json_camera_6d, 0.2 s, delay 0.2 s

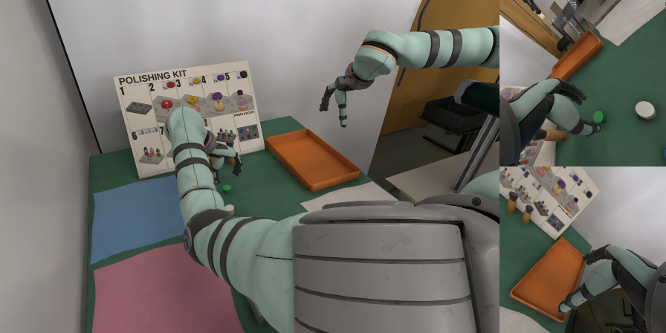R 215 -133 744, 0 82 58, -30 -55 78, 81, tips 13 -10 103, 18 89 104, 3 90 105. L -61 26 783, 0 81 58, -79 36 -49, 48, tips 13 -9 105, 17 -70 105, 3 -70 106. Base. Camera 532, 0 -82 -58
{"right": {"position": [0.215, -0.133, 0.744], "rotation": [-0.954, 0.174, -0.245, -0.300, -0.550, 0.779], "gripper": 0.081, "thumb": [0.013, -0.010, 0.103], "index": [0.018, 0.089, 0.104], "middle": [0.003, 0.090, 0.105]}, "left": {"position": [-0.061, 0.026, 0.783], "rotation": [0.608, 0.459, -0.648, -0.794, 0.355, -0.493], "gripper": 0.048, "thumb": [0.013, -0.009, 0.105], "index": [0.017, -0.070, 0.105], "middle": [0.003, -0.070, 0.106]}, "base": [0.000, 0.000, 0.000]}

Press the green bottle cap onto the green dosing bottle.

{"right": {"position": [0.215, -0.133, 0.744], "rotation": [-0.954, 0.173, -0.245, -0.300, -0.551, 0.779], "gripper": 0.081, "thumb": [0.013, -0.010, 0.103], "index": [0.018, 0.089, 0.104], "middle": [0.003, 0.090, 0.105]}, "left": {"position": [-0.062, 0.045, 0.796], "rotation": [0.608, 0.459, -0.648, -0.794, 0.356, -0.493], "gripper": 0.038, "thumb": [0.013, -0.014, 0.105], "index": [0.017, -0.065, 0.105], "middle": [0.003, -0.066, 0.106]}, "base": [0.000, 0.000, 0.000]}
